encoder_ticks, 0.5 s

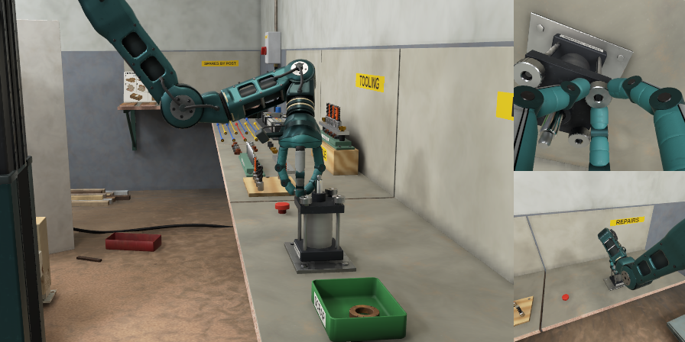R joints 2 28 82 -43 -113 -94, 511 -86 145, 0 0 -100, 25 97 0, 20, tips 0 -19 152, 15 9 153, -15 9 152. Torso joints 821. Base. Camera 192 -1298 433, 18 96 -20, 98 -18 -1
2072,2365,2979,1557,765,980,20,0,-19,152,15,9,153,-15,9,152,821,0,0,2048

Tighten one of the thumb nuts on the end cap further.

2072,2365,2982,1556,763,978,28,0,-24,151,18,11,153,-19,11,152,822,0,0,2048
